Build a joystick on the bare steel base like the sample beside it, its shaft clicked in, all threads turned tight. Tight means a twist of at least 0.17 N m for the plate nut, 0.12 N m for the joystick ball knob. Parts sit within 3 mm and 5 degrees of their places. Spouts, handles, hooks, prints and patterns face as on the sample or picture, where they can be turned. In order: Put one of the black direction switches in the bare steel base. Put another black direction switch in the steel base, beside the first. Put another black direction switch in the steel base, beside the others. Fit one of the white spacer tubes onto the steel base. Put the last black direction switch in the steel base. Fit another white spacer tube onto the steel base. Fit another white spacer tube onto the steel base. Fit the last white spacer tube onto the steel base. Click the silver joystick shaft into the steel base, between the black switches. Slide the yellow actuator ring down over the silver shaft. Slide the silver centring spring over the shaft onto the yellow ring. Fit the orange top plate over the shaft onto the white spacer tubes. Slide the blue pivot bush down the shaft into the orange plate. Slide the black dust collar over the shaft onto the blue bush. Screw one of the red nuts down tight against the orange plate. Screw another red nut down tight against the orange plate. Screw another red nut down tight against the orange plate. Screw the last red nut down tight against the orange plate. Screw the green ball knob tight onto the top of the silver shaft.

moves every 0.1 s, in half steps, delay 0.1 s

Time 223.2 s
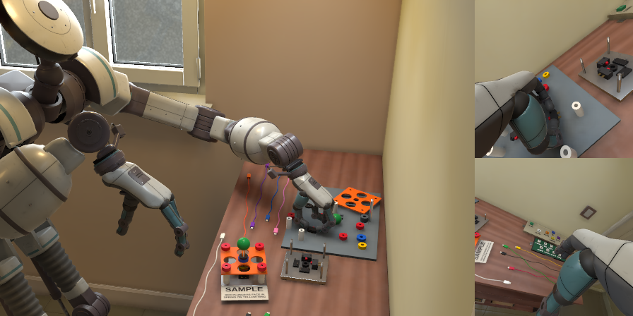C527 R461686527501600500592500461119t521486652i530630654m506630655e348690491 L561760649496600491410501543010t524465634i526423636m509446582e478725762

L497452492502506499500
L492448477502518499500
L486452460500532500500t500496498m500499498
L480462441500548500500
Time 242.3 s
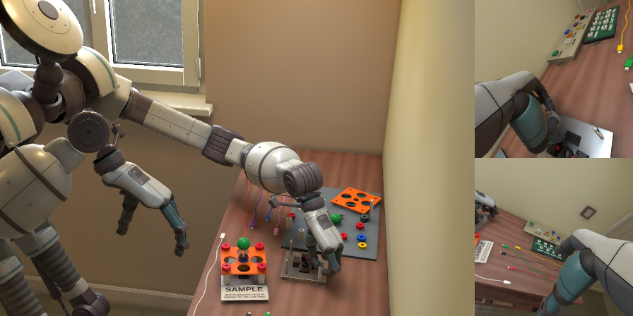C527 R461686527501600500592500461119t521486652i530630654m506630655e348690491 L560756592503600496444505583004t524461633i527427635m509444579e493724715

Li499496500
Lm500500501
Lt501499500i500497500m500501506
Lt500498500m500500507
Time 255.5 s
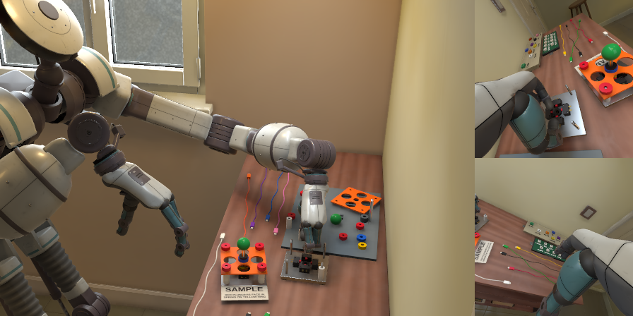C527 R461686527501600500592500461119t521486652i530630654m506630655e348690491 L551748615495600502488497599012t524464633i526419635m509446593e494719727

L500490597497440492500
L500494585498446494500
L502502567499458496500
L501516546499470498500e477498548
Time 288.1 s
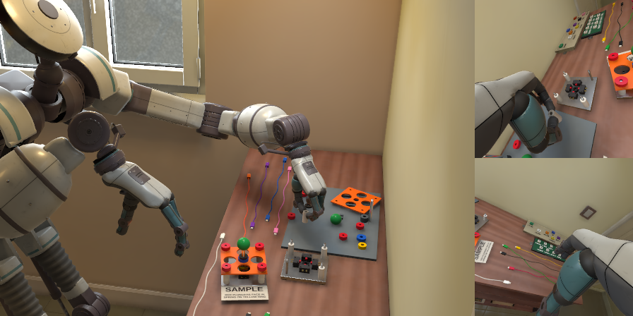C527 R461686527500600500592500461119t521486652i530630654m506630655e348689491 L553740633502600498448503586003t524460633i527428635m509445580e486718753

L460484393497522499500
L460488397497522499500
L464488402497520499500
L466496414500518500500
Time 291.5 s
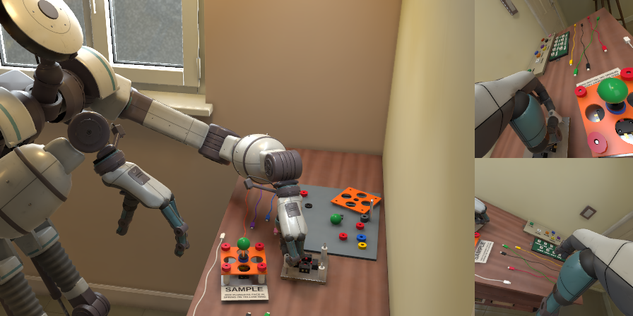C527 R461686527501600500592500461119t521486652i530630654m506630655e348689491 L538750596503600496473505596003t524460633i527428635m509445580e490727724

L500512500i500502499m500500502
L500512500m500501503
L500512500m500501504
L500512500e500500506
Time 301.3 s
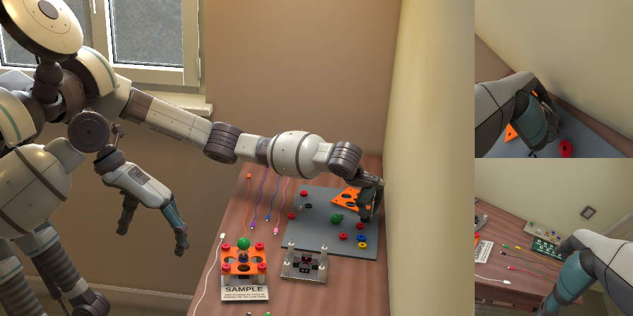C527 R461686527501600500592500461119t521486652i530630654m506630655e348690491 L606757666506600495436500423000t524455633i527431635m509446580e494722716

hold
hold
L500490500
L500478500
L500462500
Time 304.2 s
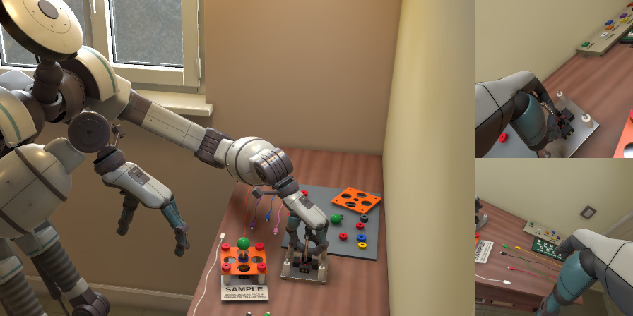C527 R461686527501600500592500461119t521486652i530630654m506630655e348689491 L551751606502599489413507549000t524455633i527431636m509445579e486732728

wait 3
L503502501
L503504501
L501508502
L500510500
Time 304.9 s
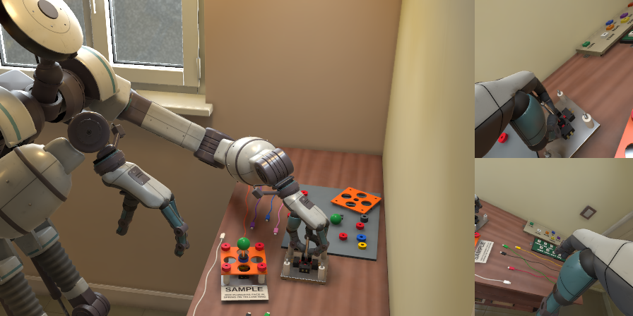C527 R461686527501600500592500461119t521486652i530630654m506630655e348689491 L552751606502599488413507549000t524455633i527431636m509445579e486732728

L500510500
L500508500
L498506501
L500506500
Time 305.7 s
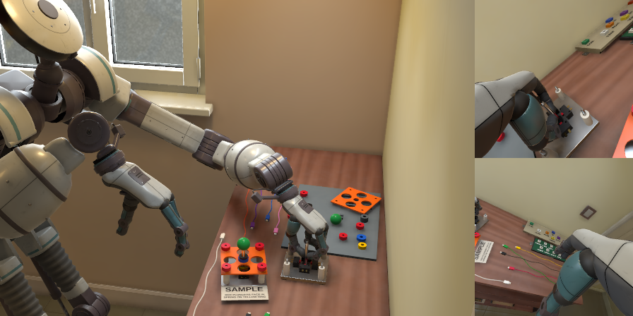C527 R461686527501600500592500461119t521486652i530630654m506630655e348689491 L552755606503599488413508549000t524455633i527431636m509445579e485734728

L500504500
L500506500
L500508500
hold
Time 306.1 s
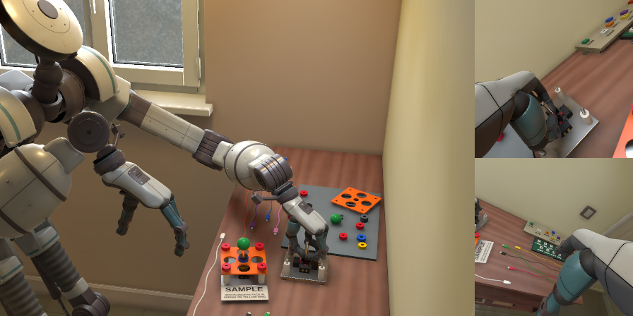C527 R461686527501600500592500461119t521486652i530630654m506630655e348689491 L552755606503599488413508549000t524455633i527431635m509445579e485734728

hold
hold
Lt502491496i502510494m500499501
Lt503483492i504517489m500499502
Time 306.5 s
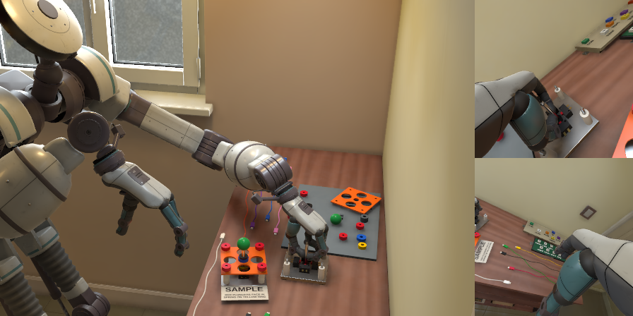C527 R461686527501600500592500461119t521486652i530630654m506630655e348689491 L552756606503599488413508549000t524455633i527431635m509445579e485734728

L500506500t503479489i504520487m500499501
L500510500m500500499
L500512500
L500516500
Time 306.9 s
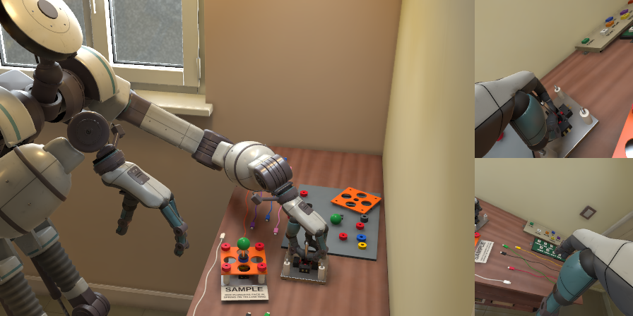C527 R461685527501600500592499461119t521486652i530630654m506630655e348689491 L552756606503599488413508549000t524455632i528432635m509444580e485734728

L500520500t503480489
L500522500
L500526500
L500530500
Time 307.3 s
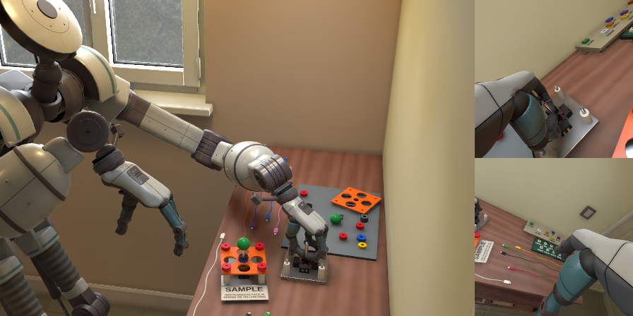C527 R461685527501600500592499461119t521486652i530630654m506630655e348689491 L552756606503599488413509549000t525455632i528431635m509445579e484735729

L500532500
L504504499500500500500
L502504499501500502500
hold
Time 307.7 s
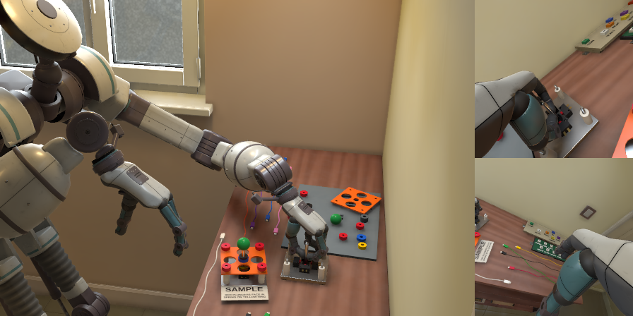C527 R461686527501600500592500461119t521486652i530630654m506630655e348689491 L552756606503599487413509549000t524455632i528432635m509445579e484735729

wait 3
R502502499 L502502499
hold
hold
Lt503479488
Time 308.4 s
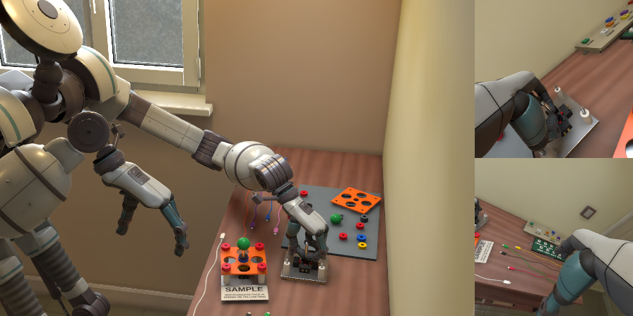C527 R461686527501600500592499461119t521486652i530630654m506630655e348689491 L552756606502599488413508549000t524455633i528432635m509445579e484735728

hold
L500500500
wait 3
Lt502486493i502514492
Lt500497498i500504498
Lt500501500i499500500
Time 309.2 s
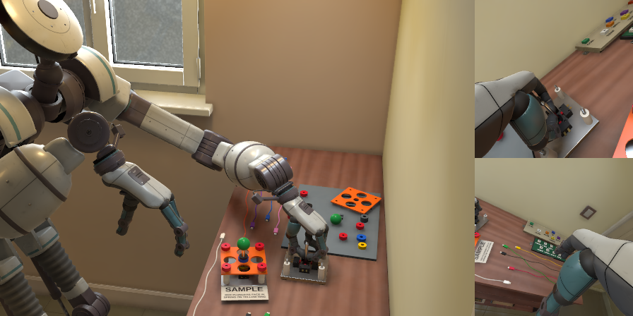C527 R461686527501600500592500461119t521486652i530630654m506630655e348689491 L552756606502599488413508549000t525455633i529432635m509445579e484735728

Li497499500
L500502500t500501500i499499500
Lt500501500
Lt500503500i499497499
Lt500503500i499497499
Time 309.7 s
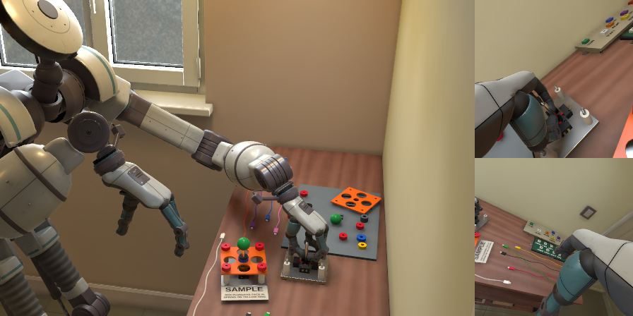C527 R461686527501600500592500461119t521486652i530630654m506630655e348689491 L552756606502599488413508549000t524457633i528430636m509445579e484735728

Li499497499
Lt500501500i499497500m500501505
L500498500t500499500m500500507
L500492500i500499501m500500507
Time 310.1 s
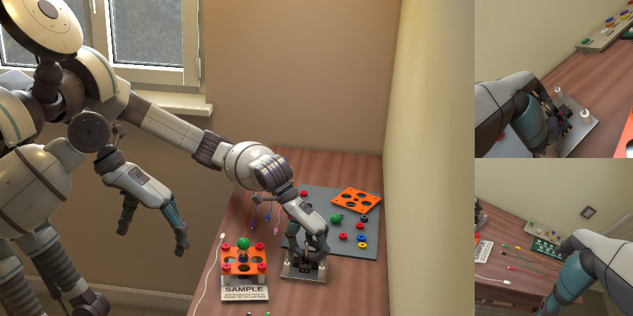C527 R461686527501600500592500461119t521486652i530630654m506630655e348689491 L552756606502599488413508549003t524459633i527427635m509445580e484735729

L499482498502500499500m500500508
L499464498m500500507
L500448500
L506434504501496502500
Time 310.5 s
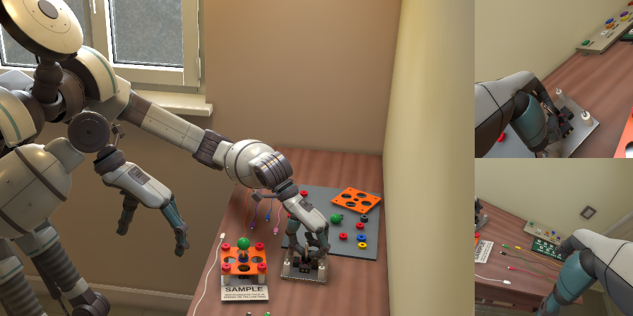C527 R461686527501600500592500461119t521486652i530630654m506630655e348689491 L552752606503599488413508549002t524458633i527425636m509446590e485733728

L513432508501490502500
L529440515501480502500
L543460525501470502500t500502501i500497500m500500501
L561482536499456504500t500506501i499494500e515482482
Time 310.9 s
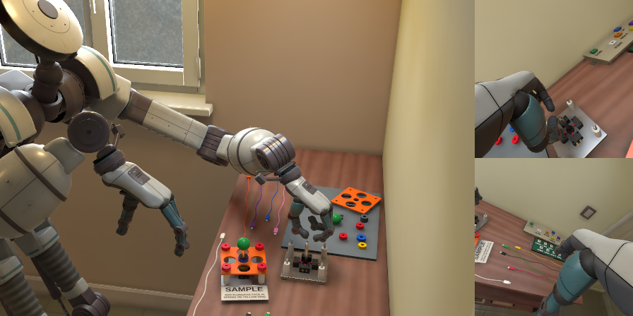C527 R461686527501600500592500461119t521486652i530630654m506630655e348689491 L555740608503599489410507543003t524458633i527425636m509445592e489729725

L577500543499446504500t500508500i499492499
L590516551501438504500i499494500
L595526554501434504500
L593536554501432504500
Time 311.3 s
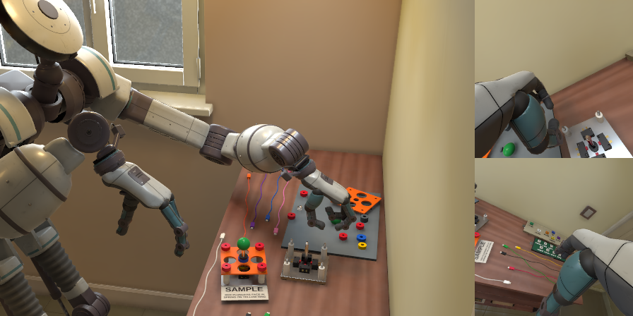C527 R461686527501600500592500461119t521486652i530630654m506630655e348690491 L569738616503599489401504510013t524465633i526418635m509445593e491726721

L590540551501434502500
L579540544503442501500e511486452
L564542537503454501500
L545542527502468499500
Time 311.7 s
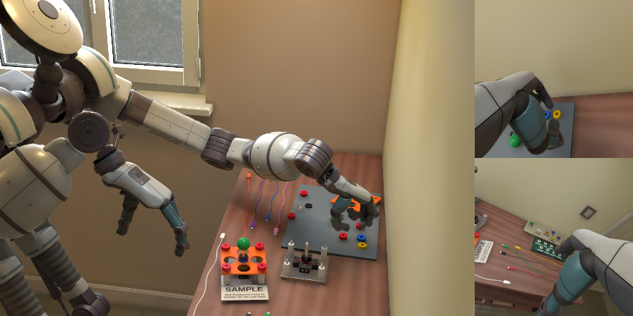C527 R461686527501600500592500461119t521486652i530630654m506630655e348690491 L587746626503599490406499466015t524466633i526417635m509445593e493725711

L527542516502480499500
L513534508501490497500
L505524502
L500514500
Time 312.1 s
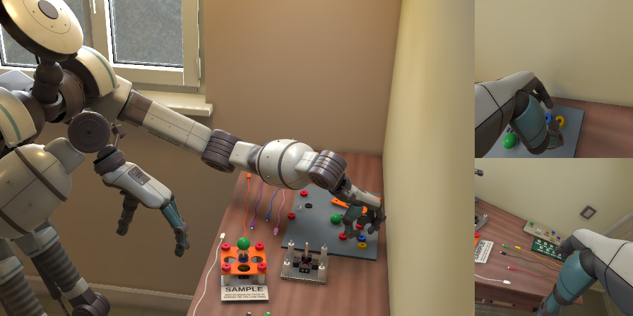C527 R461686527501600500592500461119t521486652i530630654m506630655e348690491 L594754630504600491413499451015t524466633i526417635m509445593e493725706

hold
hold
L500504500
L500510500
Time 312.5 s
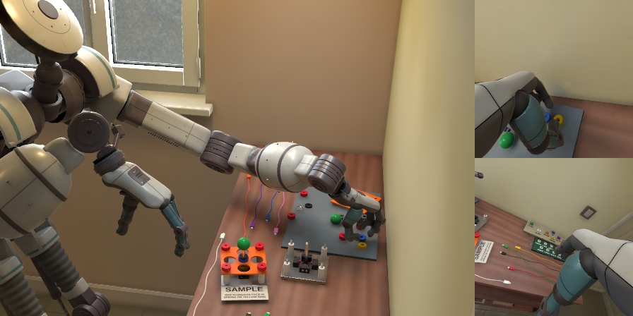C527 R461686527501600500592500461119t521486652i530630654m506630655e348690491 L594755630505600491413500451015t524466633i526417635m509445593e493725706

L500518500
L500522500
L500522500
L500518500
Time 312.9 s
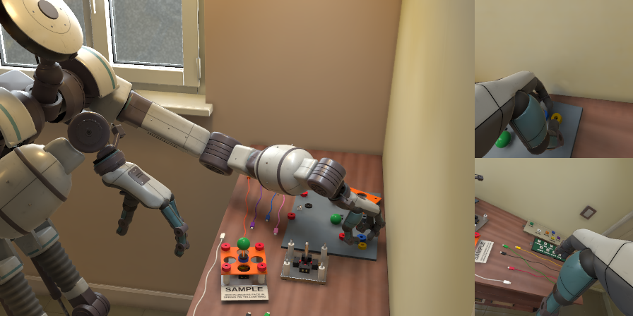C527 R461686527501600500592500461119t521486652i530630654m506630655e348690491 L594759630505600491413500451015t524466633i526417635m509445593e492727706

L500514500
L500510500
hold
hold
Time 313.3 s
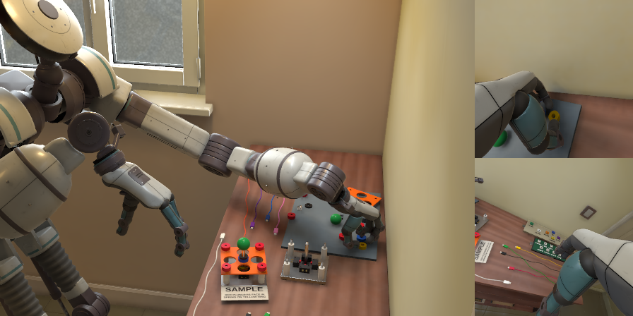C527 R461686527501600500592500461119t521486652i530630654m506630655e348690491 L594761630505600491413500451015t524466633i526417635m509445593e491728706

Lt500499500i500502500
Lt500495500i501505500
hold
Li501505500
Li500505500
Li500505500
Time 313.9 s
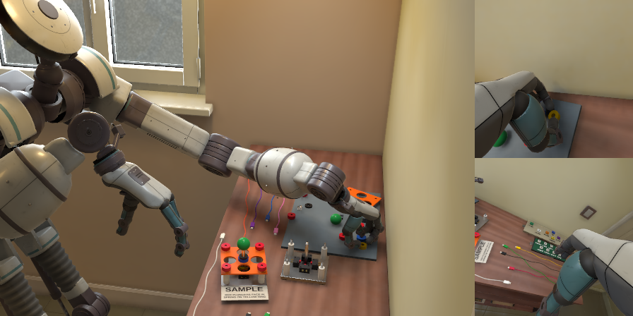C527 R461686527501600500592500461119t521486652i530630654m506630655e348690491 L594761630505600491413500451008t524462633i527422635m509445593e491728706

Lt500499500i500505500
Lt500501499i500501499m500501499
Lt500499498i500502498m500501496
hold
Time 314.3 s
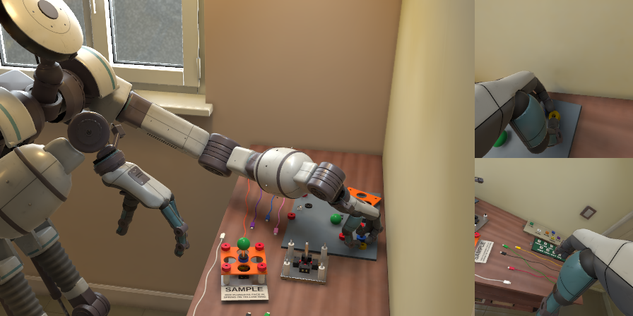C527 R461686527501600500592500461119t521486652i530630654m506630655e348690491 L594761630505599491413500451006t524462633i527426636m509445593e491728706

Lt500495499i500504499m500500496
Lm500500496
Li501504499m500500496
Lm500500496
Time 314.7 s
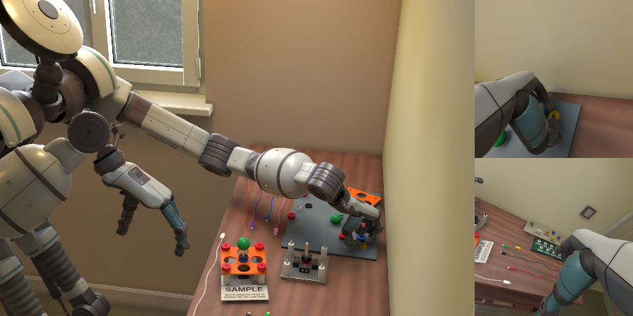C527 R461686527501600500592500461119t521486652i530630654m506630655e348690491 L594761630505599491413500451006t524462633i527426636m509446588e491728706

Lm500500496
hold
L500496500m500499497
L500488500
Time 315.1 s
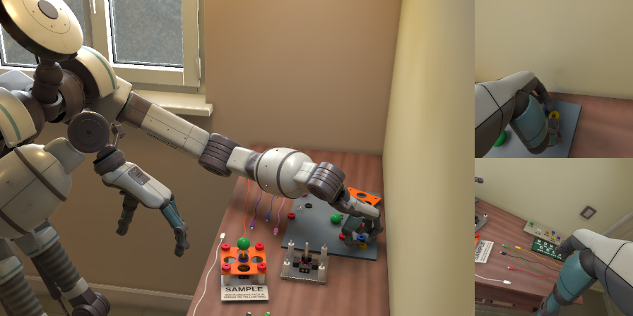C527 R461686527501600500592500461119t521486652i530630654m506630655e348690491 L594761630505599491413500451006t524462633i527426636m509446583e491728706

L499476498
L495464498501504502500
L484456491503512501500e507484514
L468454482503526501500e505488528
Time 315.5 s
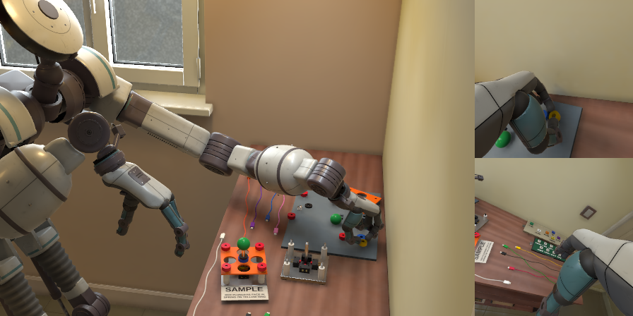C527 R461686527501600500592500461119t521486652i530630654m506630655e348690491 L594757630504600491412500452006t524462633i527426636m509445581e492727706

L449454469502540499500e501496538
L436454463501552502500
L425454456501560502500
L420454454501566502500
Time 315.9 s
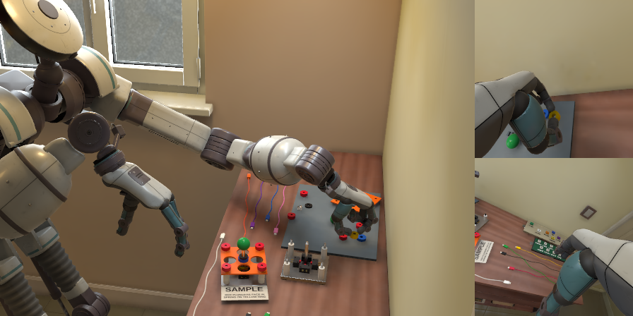C527 R461686527501600500592500461119t521486652i530630654m506630655e348689491 L585747625503600492403501475006t524462633i527426636m509445581e492725713

L416456449499568503500
L417456451499568503500e501490534
L420462452497566503500
L430466459497558503500
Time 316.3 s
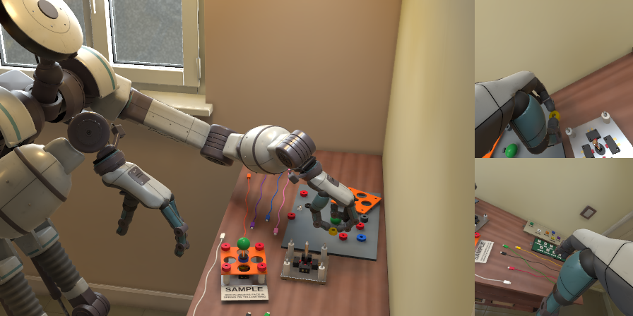C527 R461686527501600500592500461119t521486652i530630654m506630655e348689491 L568739615500600493402501520006t524462633i527426636m509445581e492725720

L441478464497550503500
L451486470497542503500
L462500477497532503500
L476514485499520503500
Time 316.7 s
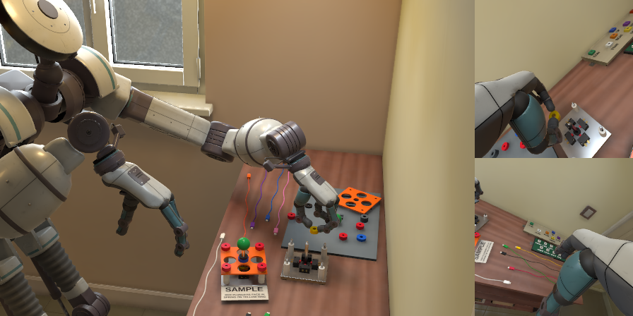C527 R461686527501600500592500461119t521486652i530630654m506630655e348689491 L555733608497600493415501553006t524462633i527426636m509445581e492724723

L488524491499510503500
L495524498
L500518500
hold
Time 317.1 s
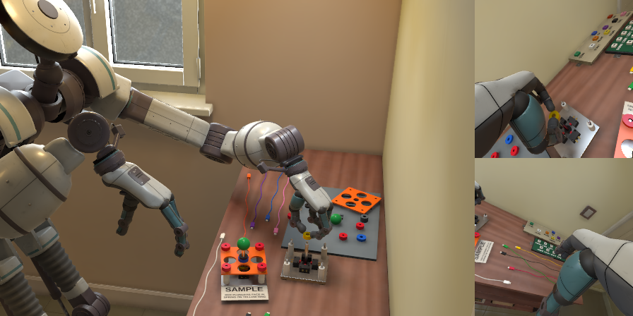C527 R461686527501600500592500461119t521486652i530630654m506630655e348689491 L551737606495600493421500561006t524462633i527426636m509445581e491726723

hold
hold
L500500500
L500502500
L501504502
